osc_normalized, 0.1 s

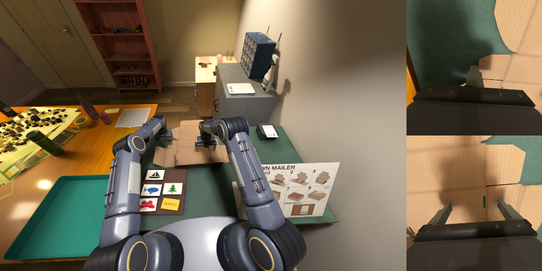R 605 -83 15, 0 0 -100, -2 -100 0, 110. L 679 191 12, 0 0 -100, -2 -100 0, 0. Base. Head -6 48. Camera 51 -8 781, 67 -7 -74, -10 -99 0

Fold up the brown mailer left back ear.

[0.000, 0.000, 0.000, 0.000, 0.000, 0.000, -1.00, -0.004, 0.001, 0.006, 0.000, 0.000, 0.000, 1.00, 0.000, 0.000, 0.000, 0.000, 0.000]
